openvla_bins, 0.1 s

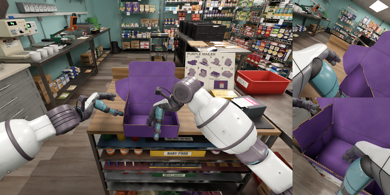R 31 142 662, -34 92 17, -17 -24 96, 119, tips 21 -14 152, 30 130 154, 6 130 155. L -148 36 697, 79 19 59, 41 55 -72, 119, tips 23 9 152, 30 -130 153, 6 -130 154. Base. Head 0 31. Camera 516, 0 -85 -52

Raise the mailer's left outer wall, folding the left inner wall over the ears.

128 128 128 128 128 128 255 128 128 128 128 128 128 128 128 128 128 129 129 128 128 128 253 128 128 128 128 128 128 128 128 128 128 128 128 128 128
